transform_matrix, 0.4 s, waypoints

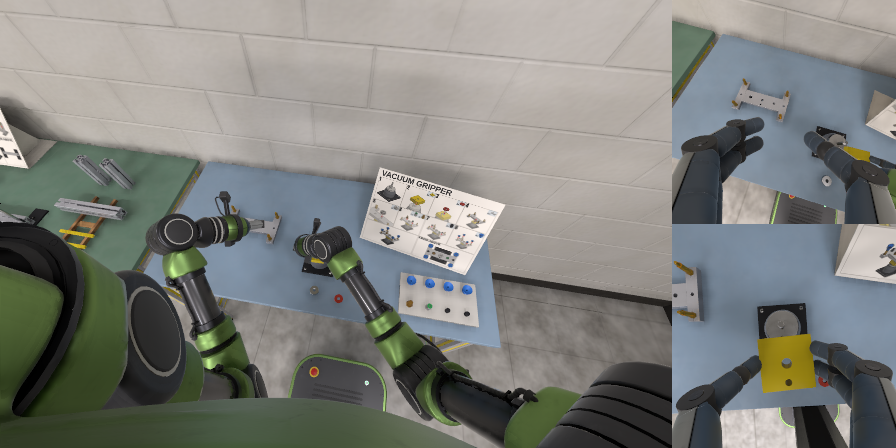R 461 146 170, 31 0 -95, 2 -100 1, 49, tips 0 -31 144, 12 35 147, -12 36 146. L 442 332 331, 60 13 -79, 20 -98 0, 43, tips 0 30 145, 12 -30 147, -12 -30 147. Base. Camera 100 14 969, 51 9 -85, 18 -98 0
right matrix: 0.950 0.021 0.310 0.461 0.023 -1.000 -0.004 0.146 0.310 0.011 -0.951 0.170; gripper: 0.049; thumb: 0.000 -0.031 0.144; index: 0.012 0.035 0.147; middle: -0.012 0.036 0.146
left matrix: 0.777 0.201 0.596 0.442 0.157 -0.980 0.126 0.332 0.609 -0.004 -0.793 0.331; gripper: 0.043; thumb: 0.000 0.030 0.145; index: 0.012 -0.030 0.147; middle: -0.012 -0.030 0.147
base: 0.000 0.000 0.000

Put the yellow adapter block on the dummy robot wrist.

right matrix: 0.951 0.003 0.308 0.462 0.004 -1.000 -0.004 0.149 0.308 0.005 -0.951 0.160; gripper: 0.035; thumb: 0.000 -0.003 0.135; index: 0.012 0.006 0.139; middle: -0.012 0.014 0.141
left matrix: 0.777 0.201 0.596 0.442 0.156 -0.980 0.127 0.331 0.610 -0.005 -0.793 0.331; gripper: 0.044; thumb: 0.000 0.031 0.145
